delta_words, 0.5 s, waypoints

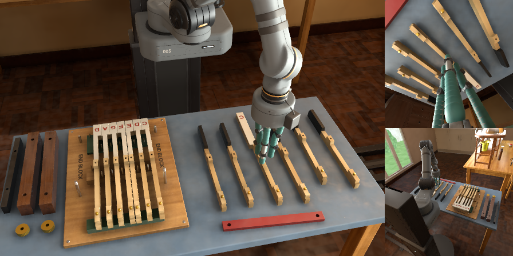R 192 780 748, -1 100 0, -98 -1 -20, 26. Base. Camera 840, 0 67 74, 100 0 0

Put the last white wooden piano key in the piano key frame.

R down 35 near 1 tipaway 0
